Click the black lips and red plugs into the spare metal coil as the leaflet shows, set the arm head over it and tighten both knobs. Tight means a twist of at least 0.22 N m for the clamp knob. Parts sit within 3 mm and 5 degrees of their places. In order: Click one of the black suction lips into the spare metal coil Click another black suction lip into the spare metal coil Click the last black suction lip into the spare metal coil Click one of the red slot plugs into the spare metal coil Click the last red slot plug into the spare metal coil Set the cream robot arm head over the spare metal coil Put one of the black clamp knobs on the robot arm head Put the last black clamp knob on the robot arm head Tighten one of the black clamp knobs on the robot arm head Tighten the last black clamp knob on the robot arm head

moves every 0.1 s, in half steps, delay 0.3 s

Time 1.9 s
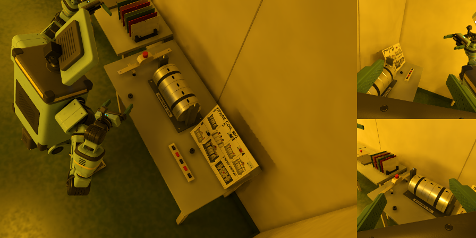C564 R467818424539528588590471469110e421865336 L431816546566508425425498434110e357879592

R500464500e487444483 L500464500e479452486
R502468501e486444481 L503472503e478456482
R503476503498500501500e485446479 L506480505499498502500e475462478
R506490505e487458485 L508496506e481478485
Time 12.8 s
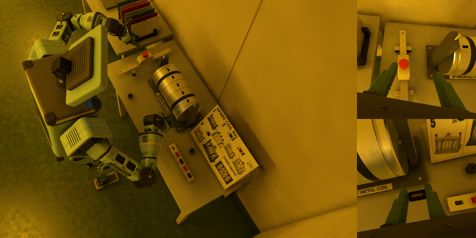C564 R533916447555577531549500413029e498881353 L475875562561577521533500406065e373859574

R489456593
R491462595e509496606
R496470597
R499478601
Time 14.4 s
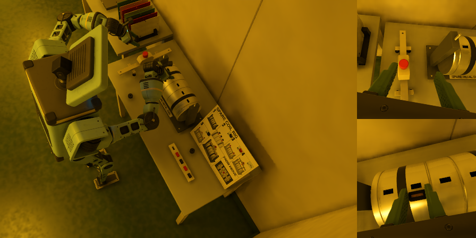C564 R530897517555577531549500413029e498872424 L475875562561577521533500406065e373859574

R524512518
R519514513
R510518505
R502522501
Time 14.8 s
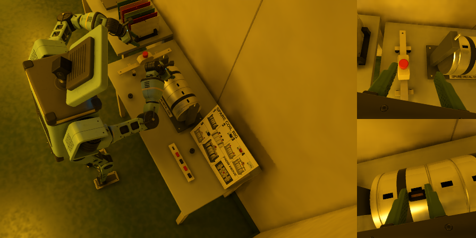C564 R533898519555578531549500413029e497870427 L475875562561577521533500406065e373859574

R500524500
R500528500
R502518499
hold
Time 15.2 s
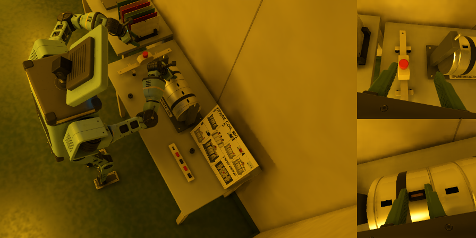C564 R535902520555577531549500413029e496871427 L475875562561577521533500406065e373859574

hold
R502508499
R502500499
R502498499
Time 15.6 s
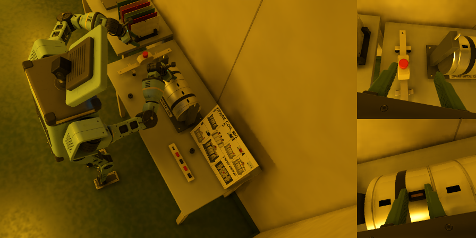C564 R535903520556577532549500413029e496872427 L475876562561577521533500406065e373859574

hold
hold
hold
R502498499500500500515
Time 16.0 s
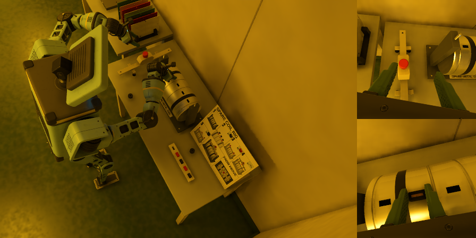C564 R535903520555577531549500413029e497872427 L475876562561577521533500406065e373859574

R502498499500500500513
hold
hold
R495498497
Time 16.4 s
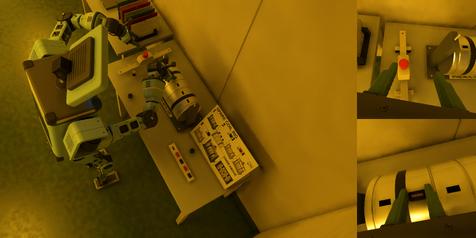C564 R535902520555577531549500413041e497871427 L475875562561577521533500406065e373859574

R484484488
R473474473
R476478442
R488492412
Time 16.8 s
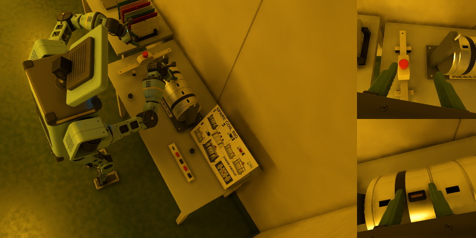C564 R534902520555577531549500413042e497872426 L475875562561577521533500406065e373859574

R500502398
R506510396e519530404
R507512393498500501500
R507514393
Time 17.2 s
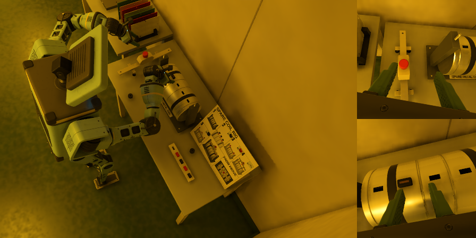C564 R530898508556577531549500413042e501875416 L475875562561577521533500406065e373859574

R510518395
R512522396
R515526397
R517532397
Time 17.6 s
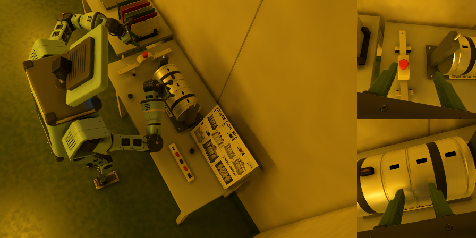C564 R532900482556577531549500413042e505881388 L475875562561577521533500406065e373859574

R518538401
R521542404
R522548408
R525550411
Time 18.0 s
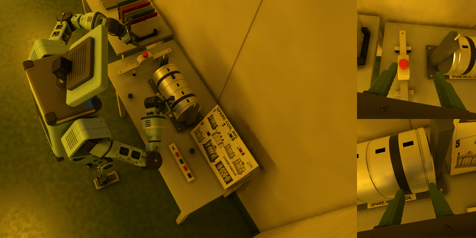C564 R535906460556577531549500413042e503881364 L475875562561577521533500406065e373859574

R526550413
R526550413
R527552410
R527554410
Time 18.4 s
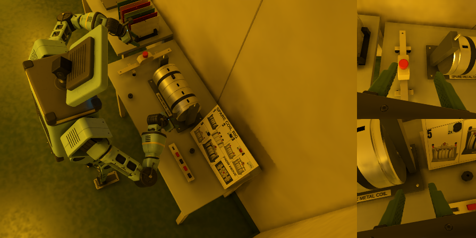C564 R541917439556577531549500413042e497876344 L475875562561577521533500406065e373859574

R526552413
R525552411
R524550413502502499500
R523548418
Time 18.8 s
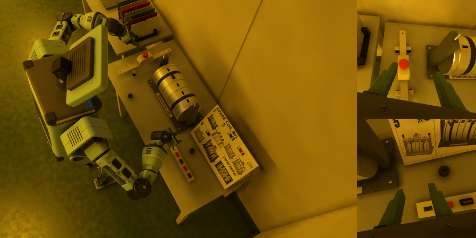C564 R547928420556577531549500413042e490869330 L475875562561577521533500406065e373859574

R519540433500500500500
R515528452
R507514475
hold
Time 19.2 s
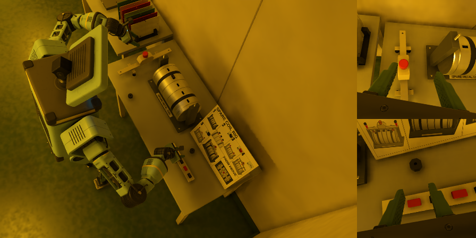C564 R552939402556577531548500412042e486864324 L475875562561577521533500406065e373859574

hold
hold
hold
R501518502
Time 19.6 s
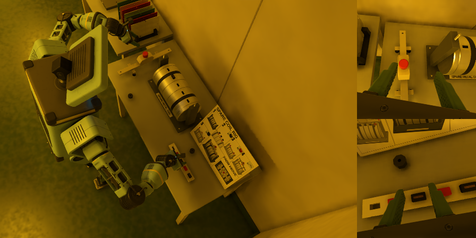C564 R553942397556577531548500413042e485863323 L475875562561577521533500406065e373859574

R501534502
R501536502
R500528500
R498516501
hold
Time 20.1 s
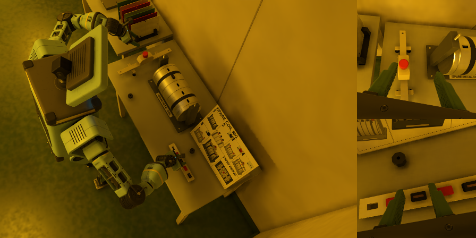C564 R553947397556577531548500413042e485867324 L475875562561577521533500406065e373859574

R500500500
R500500500500500500460
R500500500500500500460
R500500500500500500466
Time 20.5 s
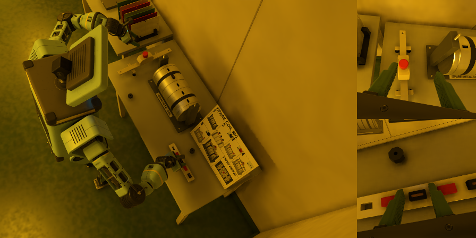C564 R553949398556577531548500412042e485868325 L475875562561577521533500406065e373859574

hold
R500496500
R500478500
R501458502
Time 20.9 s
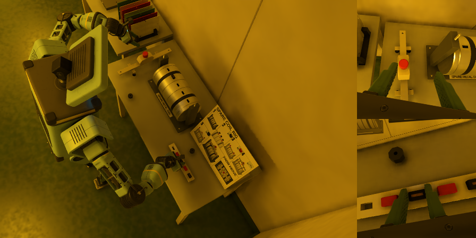C564 R553949398556577531548500412029e485868325 L475875562561577521533500406065e373859574

R496448514
R491444532
R487442552
R479442569
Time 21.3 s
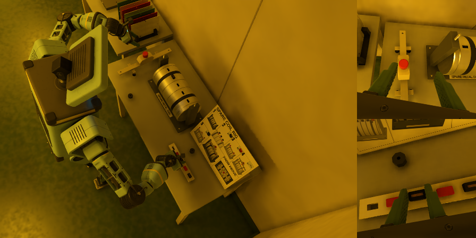C564 R553942399556577531548500412029e485864323 L475875562561577521533500406065e373859574

R477442576
R478438580
R478440578
R478440578
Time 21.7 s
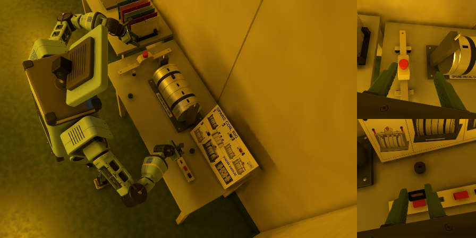C564 R549930410556577531548500412029e487864325 L475875562561577521533500406065e373859574

R478440578
R476440578e530532564
R477442582
R479446584
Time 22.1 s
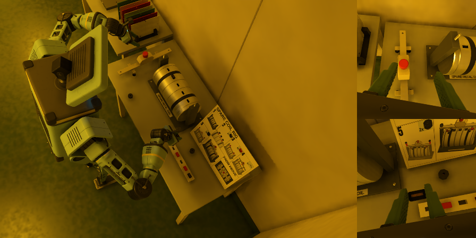C564 R544915429556577531548500412029e495871337 L475875562561577521533500406065e373859574

R482452587
R486458590
R489466593
R490470597
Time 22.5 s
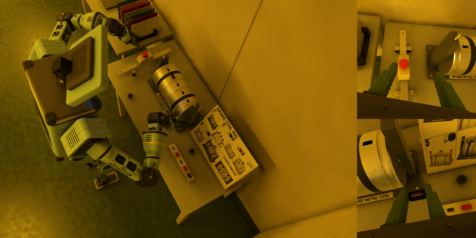C564 R539903448556577531548500412029e502877355 L475875562561577521533500406065e373859574

R492478597
R495484600
R497492601
R501498600
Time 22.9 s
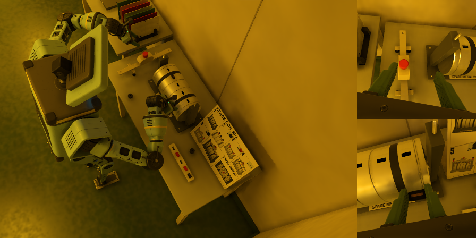C564 R537897469556577531548500412029e507878378 L475875562560577521533500406065e373859574

R502502597
R503504593501500498500
R504504574
R503502551
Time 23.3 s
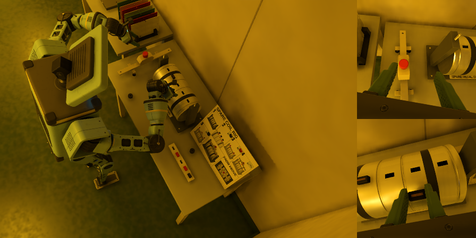C564 R536896488556577531548500412029e507876395 L475875562560577521533500406065e373859574

R502500527
R500502506
hold
hold
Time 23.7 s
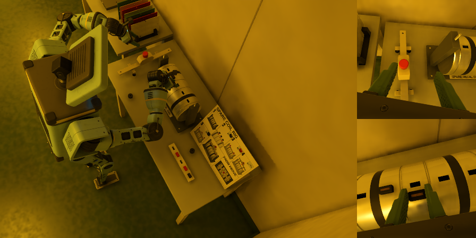C564 R537896503556577531548500412029e504873411 L475875562561577521533500406065e373859574

R515504508
R528508517
R528510517
R522514512
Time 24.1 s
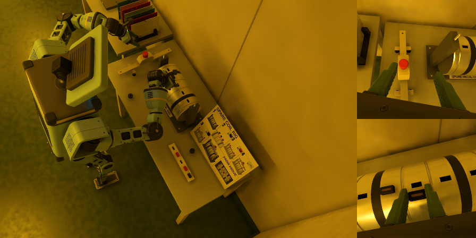C564 R537897503556577531548500412029e504874411 L475875562561577521533500406065e373859574

R512518507
R502522501
R500524500
R499524498
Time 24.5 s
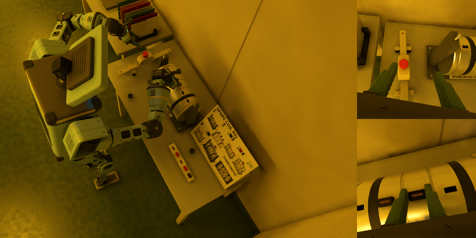C564 R543900506556577531548500412029e503873414 L475875562561577521533500406065e373859574

R499516498
hold
hold
hold
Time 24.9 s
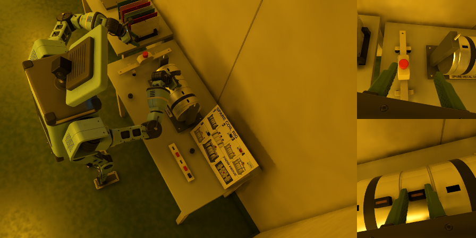C564 R543903507557576532548500412029e503874413 L475875562561577521533500406065e373859574

R501506498
R501498498
hold
hold
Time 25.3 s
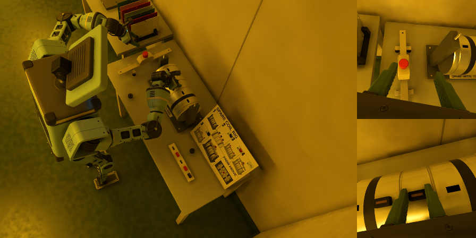C564 R543903507557576532548500412029e503874413 L475876562560577521533500406065e373859574

hold
hold
R501496498498500501514
R501496498498500501513
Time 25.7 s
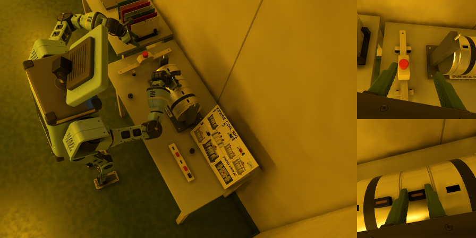C564 R543903507556576531548500412029e503874413 L475875562561577521533500406065e373859574

R500498500
hold
R496498499
R484484488
R473474475
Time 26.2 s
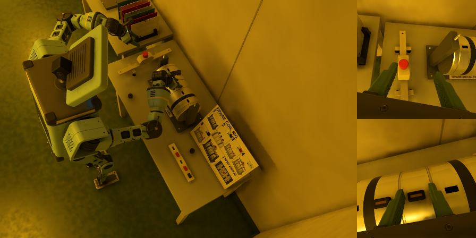C564 R543902506556577531548500412042e503874414 L475875562561577521533500406065e373859574

R477478444
R489492416e514522423
R501502399
R508508397
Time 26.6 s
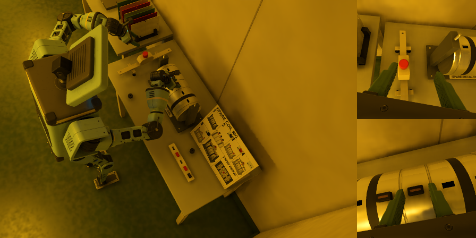C564 R539898502556576531549500413042e505874408 L475875562561577521533500406065e373859574

R511508398
R510510397
R510514397
R513518398
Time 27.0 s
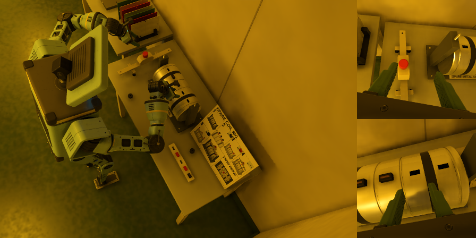C564 R539899481557576531548500412042e507878386 L475875562561577521533500406065e373859574

R515522399
R517526403
R519530404
R521534404
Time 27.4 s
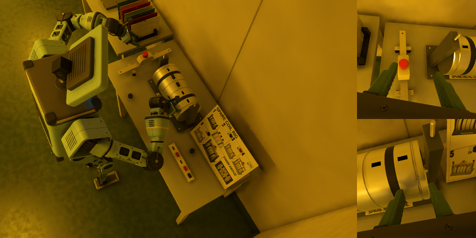C564 R542902458557576531548500412042e505877363 L475875562561577521533500406065e373859574

R524538407
R525542409
R526546408
R527548410502500499500
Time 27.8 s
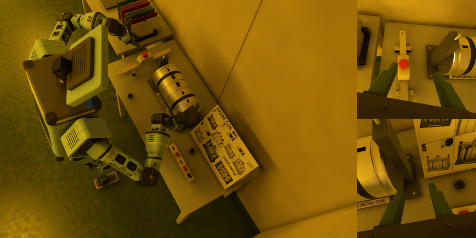C564 R546909437557576531548500412042e498872342 L475875562561577521533500406065e373859574

R528548412
R528548412
R526546415
R526548413
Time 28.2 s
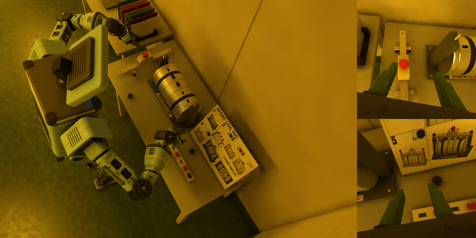C564 R552919417557576531548500413042e490864328 L475875562561577521533500406065e373859574

R527550410
R528548414
R528546414
R524544420
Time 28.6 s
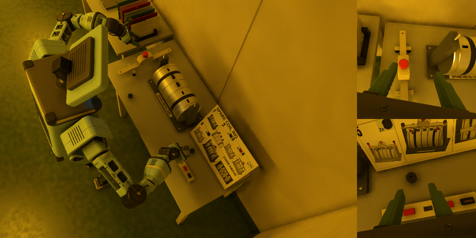C564 R558930398557576532549500413042e486858321 L475875562561577521533500406065e373859574

R520534435
R515524454499500498500
R508512477
hold
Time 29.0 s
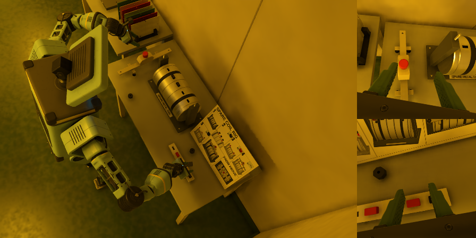C564 R564940380557576532549500413042e484856319 L475875562561577521533500406065e373859574

hold
R500500500
R500504500
R500518500
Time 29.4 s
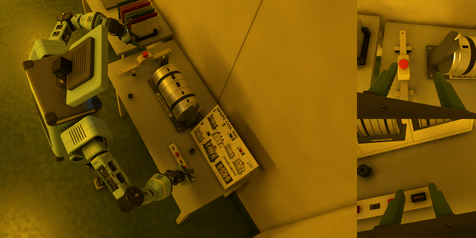C564 R566942375557576532549500413042e484856319 L475875562561577521533500406065e373859574

R501532502502502501500
R501536502
R501528502500500500500
R500514500
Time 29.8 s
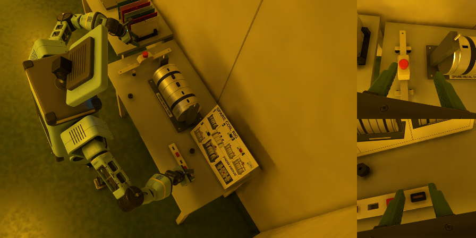C564 R566944375557576532548500413042e484857320 L475875562561577521533500406065e373859574

R500504500
hold
hold
R500500500
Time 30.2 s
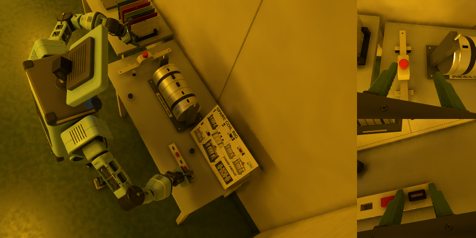C564 R566949376557576532548500412042e484861321 L475875562561577521533500406065e373859574

R500500500500500500460
R500500500500500500460
R500500500500500500463
hold
R500488500
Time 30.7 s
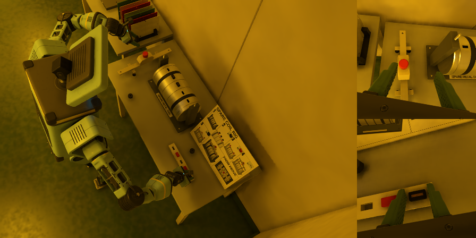C564 R566949376557576532548500412030e484862321 L475875562561577521533500406065e373859574

R500466500
R498448509
R492442528
R484442549
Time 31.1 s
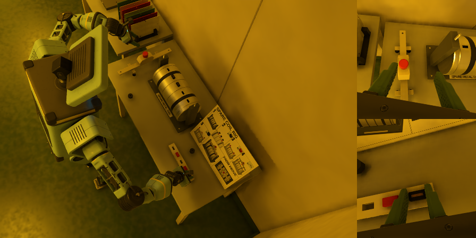C564 R566946376557576532548500412029e484859320 L475875562561577521533500406065e373859574

R477442570
R474440581
R474440585
R473442583
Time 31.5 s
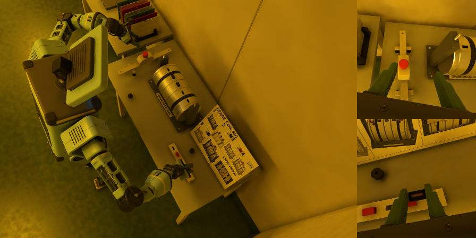C564 R562933386557576532548500412029e484855319 L475875562561577521533500406065e373859574

R474440585
R475440583
R473440583
R474442585
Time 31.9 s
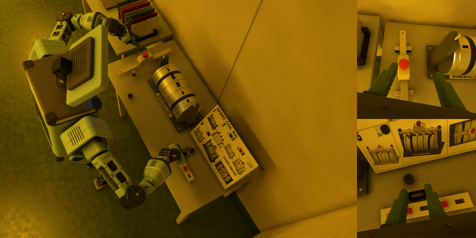C564 R556920404557576532548500412029e487858322 L475875562561577521533500406065e373859574

R476446587
R478448592
R479454596
R482462599
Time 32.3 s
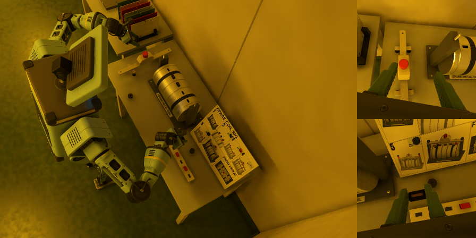C564 R551907423557576532548501412029e494864332 L475875562561577521533500406065e373859574

R487470600
R487476602499498498500
R490482603
R495490606
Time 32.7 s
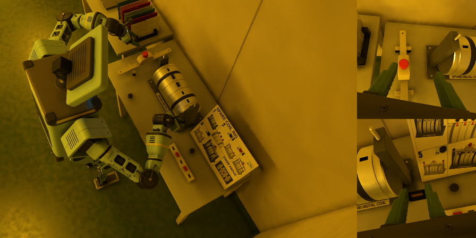C564 R547898444557576532548501412029e503872352 L475875562560577521533500406065e373859574

R497498607
R498502605
R498502603
R498504589
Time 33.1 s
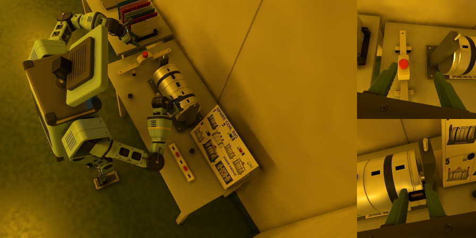C564 R545896468557576532549500413029e508875376 L475875562560577521533500406065e373859574

R500504569
R500502542
hold
hold
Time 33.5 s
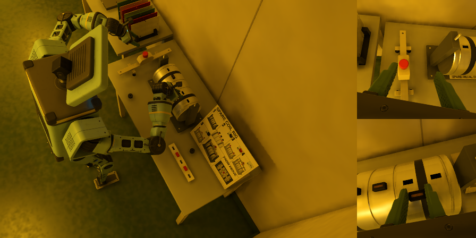C564 R545897487557576532549500413029e508875395 L475875562560577521533500406065e373859574

hold
hold
R516504510500502500500
R530508516
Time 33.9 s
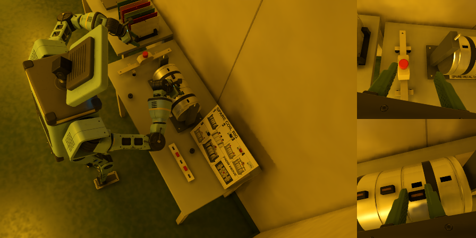C564 R544897489557575532549500413029e508874397 L475875562561577521533500406065e373859574

R528510517
R522514512
R512518507
R505522503
